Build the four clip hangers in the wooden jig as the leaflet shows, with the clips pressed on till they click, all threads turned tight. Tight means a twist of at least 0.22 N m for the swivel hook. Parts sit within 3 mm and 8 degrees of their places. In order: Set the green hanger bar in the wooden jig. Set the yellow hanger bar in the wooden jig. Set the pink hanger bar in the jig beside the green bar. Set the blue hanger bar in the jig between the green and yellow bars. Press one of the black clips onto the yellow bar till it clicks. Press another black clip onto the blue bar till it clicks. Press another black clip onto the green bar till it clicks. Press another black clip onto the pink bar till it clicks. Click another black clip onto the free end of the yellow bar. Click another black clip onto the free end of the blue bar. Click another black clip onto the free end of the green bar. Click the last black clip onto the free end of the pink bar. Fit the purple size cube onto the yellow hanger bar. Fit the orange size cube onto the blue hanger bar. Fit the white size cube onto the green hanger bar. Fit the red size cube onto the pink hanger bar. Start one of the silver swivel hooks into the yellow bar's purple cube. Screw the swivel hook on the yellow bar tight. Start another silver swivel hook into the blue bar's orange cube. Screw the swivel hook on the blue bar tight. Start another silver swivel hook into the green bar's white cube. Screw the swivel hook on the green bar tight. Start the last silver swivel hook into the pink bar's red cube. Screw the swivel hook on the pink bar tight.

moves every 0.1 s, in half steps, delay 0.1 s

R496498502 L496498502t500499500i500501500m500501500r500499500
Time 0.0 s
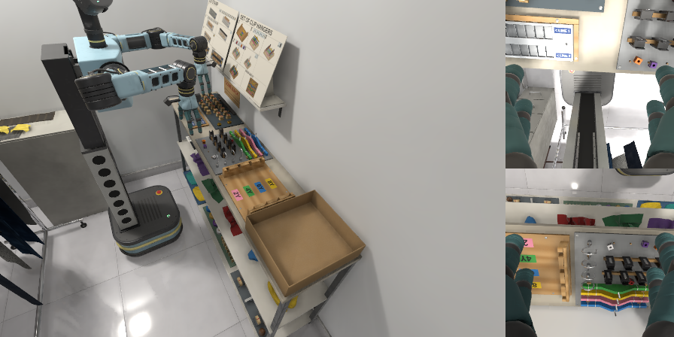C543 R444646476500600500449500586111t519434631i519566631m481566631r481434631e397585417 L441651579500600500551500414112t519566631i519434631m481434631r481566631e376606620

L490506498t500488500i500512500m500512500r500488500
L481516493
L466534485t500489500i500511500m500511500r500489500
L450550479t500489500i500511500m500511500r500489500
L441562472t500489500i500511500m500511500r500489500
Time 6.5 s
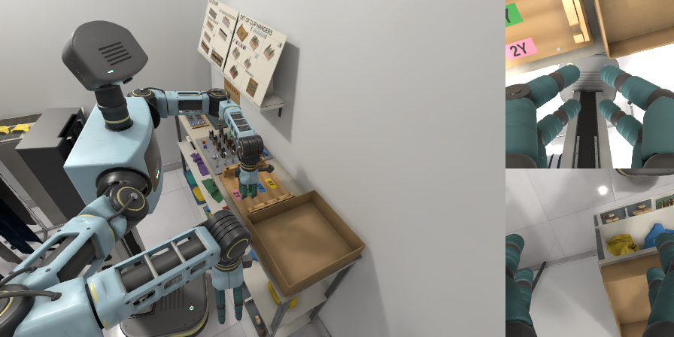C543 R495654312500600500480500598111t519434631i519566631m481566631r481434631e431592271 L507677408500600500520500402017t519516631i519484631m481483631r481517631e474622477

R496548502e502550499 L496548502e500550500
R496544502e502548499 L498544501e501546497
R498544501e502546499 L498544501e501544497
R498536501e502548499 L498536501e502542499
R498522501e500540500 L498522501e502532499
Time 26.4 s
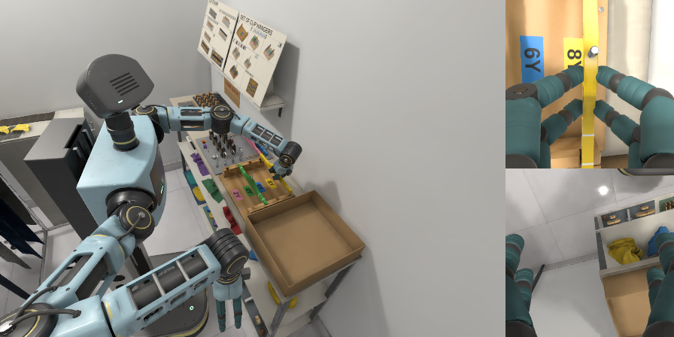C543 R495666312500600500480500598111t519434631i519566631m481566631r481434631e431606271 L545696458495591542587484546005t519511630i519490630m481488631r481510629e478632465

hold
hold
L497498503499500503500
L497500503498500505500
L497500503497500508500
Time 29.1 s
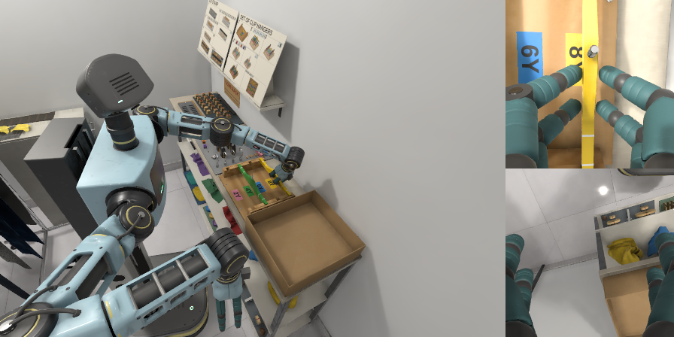C543 R495666312500600500480500598111t519434631i519566631m481566631r481434631e431606271 L546703458487591539588493546016t519517630i519485630m481483631r481515630e479638453

L491448509501500497500t500492499i500512497m500514497r500489498
L485438516502500495500t500496500i500503500m500504500r500497500
L474440530503500492500t500493498i500511496m500510497r500489497
L461446545503498492500t500501501i500496501m500496501r500504501
L452460558503498492500r500504501
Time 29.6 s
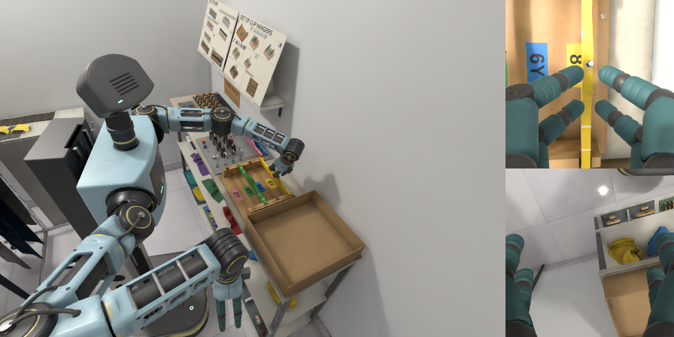C543 R495666312500600500480500598111t519434631i519566631m481566631r481434631e431606271 L543691461491591541588488546009t519514630i519489629m481489629r481511629e477628470

L443472568503500492500
L435486579505500491500r500503501
L429496588505500491500
L423506595505500491500
L420512599506500489500e422486594
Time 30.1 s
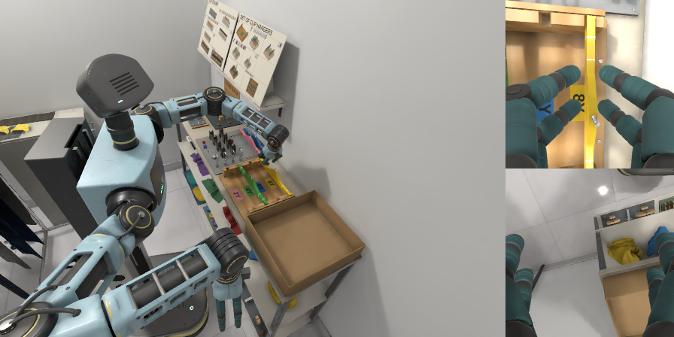C543 R495666312500600500480500598111t519434631i519566631m481566631r481434631e431606271 L530687478498590544587480545016t519516631i519484631m481484631r481516631e464623494

L419514601506498489500e412494590
L420514603506498489500e406502581
L425516605507498490500e401510572
L432516609507500490500e403508558
L446514611507500490500
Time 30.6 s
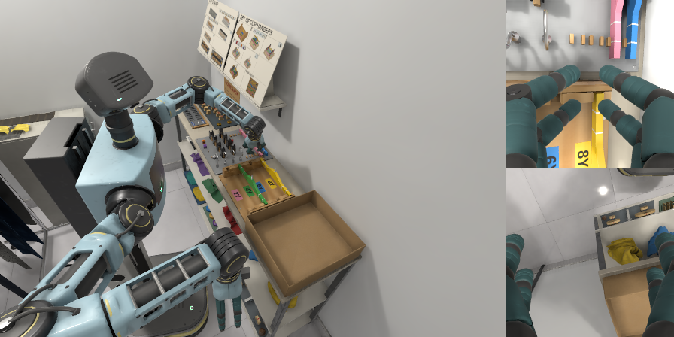C543 R495666312500600500480500598111t519434631i519566631m481566631r481434631e431606271 L513690501506587548584469544016t519516631i519484631m481484631r481516631e442623512

L456514615505500491500
L472516615505500491500
L483522610506500493500
L489534586504500494500
L496546562503500497500
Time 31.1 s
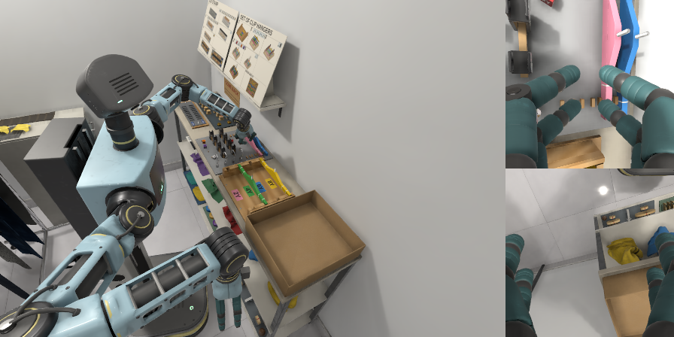C543 R495666312500600500480500598111t519434631i519566631m481566631r481434631e431607271 L505694526512585551582462543016t519516631i519484631m481484631r481516631e426627518

L508552536502500499500
L523552525500500504500
L544538524495500513500
L557522527490500520500e584498468
L553508524489500518500
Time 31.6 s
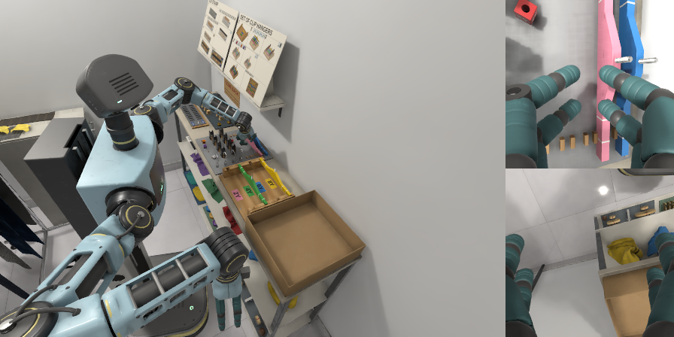C543 R495666312500600500480500598111t519434631i519566631m481566631r481434631e431607271 L508704534510586551583465543016t519516631i519484631m481484631r481516631e432629516

L541502516491500513500
L521498508
L508498503499502503500
hold
hold
